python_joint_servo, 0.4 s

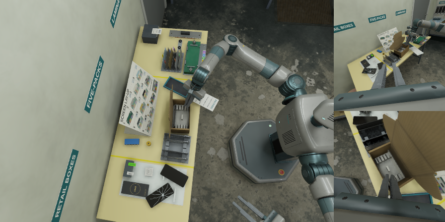R joints 95 47 -75 101 -88 84 10, 671 -210 129, 30 28 -91, 71 -71 2, 6. L joints 1 105 33 113 -43 56 -19, 511 338 368, 56 -66 -50, -76 -65 0, 22. Torso joints 503. Base. Camera 734 263 1360, 5 -34 -94, -100 6 -7
right.servo_j([1.665, 0.813, -1.300, 1.763, -1.538, 1.474, 0.177])
right.gripper.move(0.006)
left.servo_j([0.025, 1.834, 0.574, 1.965, -0.759, 0.974, -0.324])
left.gripper.move(0.022)
torso.move(0.503)
base.move(0.000, 0.000, 0.000)

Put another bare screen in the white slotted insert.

right.servo_j([1.710, 0.759, -1.337, 1.929, -1.660, 1.535, 0.739])
right.gripper.move(0.008)
